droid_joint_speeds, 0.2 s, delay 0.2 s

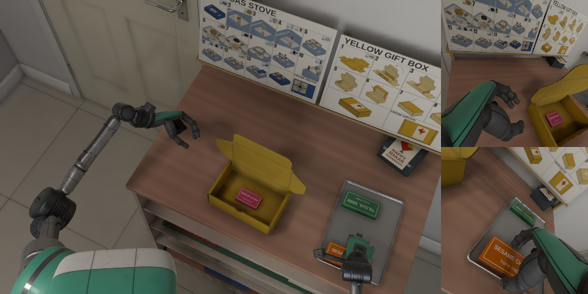R joints 19 58 -14 100 49 -59 17, 532 -380 24, 0 -1 -100, 100 3 0, 67, tips 15 6 125, 24 87 125, 7 88 125, -10 40 66, -22 40 59. L joints 53 38 -29 73 89 -67 20, 621 180 150, -20 -75 -63, -98 15 13, 32, tips 15 -23 124, 24 -71 125, 6 -70 126, -10 -40 66, -21 -39 59. Torso joints 242. Base. Camera -11 -256 1437, 44 23 -87, 44 -90 -2

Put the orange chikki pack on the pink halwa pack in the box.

[0.22, -0.13, -0.11, -0.19, -0.04, -0.04, -0.09, 0.31, 0.000, 0.000, 0.000, 0.000, 0.000, 0.000, 0.000, 0.000, 0.000, 0.000, 0.000, 0.000, 0.000, 0.000, 0.000, 0.00, 0.00, 0.00, 0.00, 0.00, 0.00, 0.00, 0.66, 0.000, 0.000, 0.000, 0.000, 0.000, 0.000, 0.000, 0.000, 0.000, 0.000, 0.000, 0.000, 0.000, 0.000, 0.000, 0.000, 0.000, 0.000, 0.00]
